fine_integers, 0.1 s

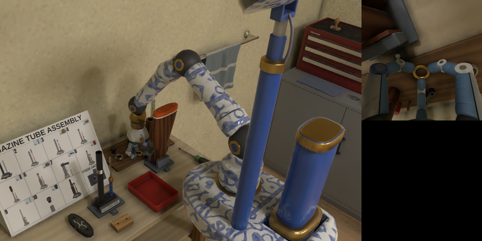R 563 21 10, -1 -1 -100, 80 60 -2, 29, tips 0 -24 132, 19 10 132, -19 11 132. Base. Camera -488 926 1095, 56 -62 -54, -71 -70 7
56270,2087,985,-13958,-28073,309,2907,0,-2372,13228,1914,1045,13240,-1940,1055,13218,0,0,0

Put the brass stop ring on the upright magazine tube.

56281,2092,1758,-13958,-28074,307,1448,0,-2166,13092,1449,808,13025,-1500,830,13020,11,12,4
